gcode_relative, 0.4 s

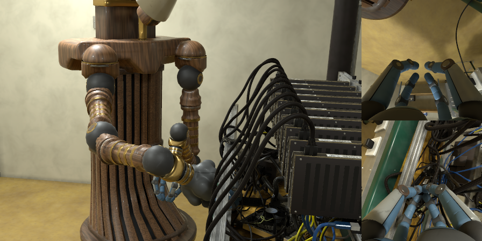R 927 -252 846, 15 84 -52, 78 23 59, 3, tips 0 -10 179, 12 0 178, -1 12 179, -13 2 179. L 385 -107 607, 27 -42 -87, 28 89 -35, 28, tips 0 24 179, 24 0 179, 0 -24 179, -24 0 179. Camera 1798 -1111 1392, -77 58 -25, 60 80 2

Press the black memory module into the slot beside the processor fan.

T1 G91 G1 X1.3 Y0.8 Z-0.3 A-0.1 B0.5 C0.0 S0.0
T1 M100 (thumb) 2.0 -3.3 1.9
T1 M100 (index) 3.4 0.0 2.1
T1 M100 (middle) 0.0 2.7 2.1
T1 M100 (ring) -3.0 0.2 2.0
T2 G91 G1 X0.0 Y0.0 Z0.0 A0.0 B0.0 C0.0 S28.0
